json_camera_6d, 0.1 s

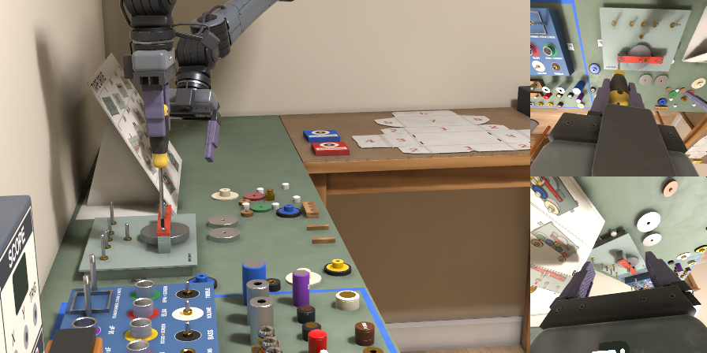R -153 -44 1632, -10 95 -29, 97 4 -22, 90. L -168 -80 1367, 3 96 27, 7 -27 96, 31. Base. Camera 526, -2 -96 -27
{"right": {"position": [-0.153, -0.044, 1.632], "rotation": [0.199, 0.302, 0.932, 0.975, 0.039, -0.220], "gripper": 0.090}, "left": {"position": [-0.168, -0.080, 1.367], "rotation": [-0.997, 0.009, 0.076, 0.071, -0.269, 0.961], "gripper": 0.031}, "base": [0.000, 0.000, 0.000]}

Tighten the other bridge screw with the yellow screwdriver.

{"right": {"position": [-0.153, -0.044, 1.633], "rotation": [0.199, 0.301, 0.933, 0.975, 0.039, -0.220], "gripper": 0.090}, "left": {"position": [-0.168, -0.080, 1.368], "rotation": [-0.913, 0.136, -0.384, -0.406, -0.239, 0.882], "gripper": 0.000}, "base": [0.000, 0.000, 0.000]}
